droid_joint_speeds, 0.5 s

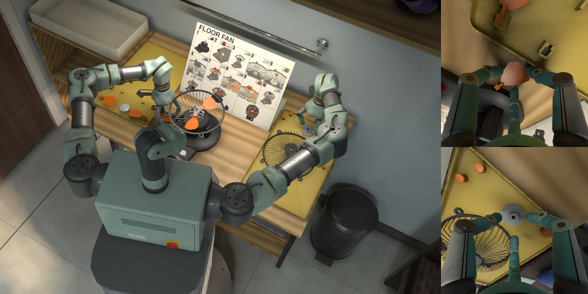R joints 94 48 -110 58 -106 93 -99, 585 -457 829, 0 0 -100, -17 -99 0, 50, tips 0 -33 147, 29 16 146, -28 16 147. L joints 86 27 -98 84 -114 96 68, 530 123 799, -11 -7 -99, 74 66 -13, 46, tips 0 31 146, 27 -16 147, -27 -16 147. Torso joints 288. Base. Camera -461 -213 2167, 54 6 -84, 18 -98 5

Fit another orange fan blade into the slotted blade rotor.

[0.00, 0.00, 0.00, 0.00, 0.00, 0.00, 0.00, 0.65, 0.000, 0.000, 0.000, 0.000, 0.000, 0.000, 0.000, 0.000, 0.000, 0.00, 0.00, 0.00, 0.01, 0.00, 0.00, -0.01, 0.87, 0.000, -0.019, 0.000, -0.019, 0.011, 0.000, 0.019, 0.011, 0.000, 0.000, 0.000, 0.000, 0.000]
